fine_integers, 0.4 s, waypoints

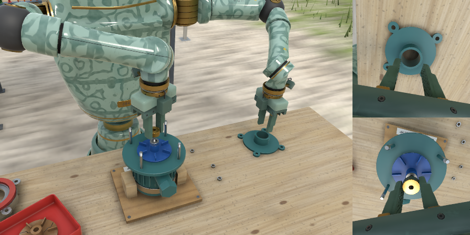R 458 -4 211, 0 -1 -100, -42 91 0, 29. L 400 416 80, 1 0 -100, 100 -1 1, 39. Base. Camera 1072 -221 720, -74 34 -58, 39 92 4
45769,-354,21073,6680,-30658,85,2894,40022,41641,7952,22302,22023,160,3885,0,0,0

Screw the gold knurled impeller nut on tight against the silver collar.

45769,-354,19273,6622,-30698,63,7,40065,41563,7949,22263,22050,110,3885,10,1,2
